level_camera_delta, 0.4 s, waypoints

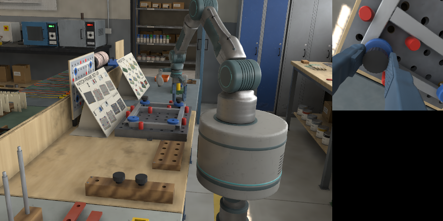R 67 499 1756, 0 100 -1, -99 0 -13, 38. Base. Camera 598, 1 31 95, 100 -2 0

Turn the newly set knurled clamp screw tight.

R508500517501615499489 B500500500
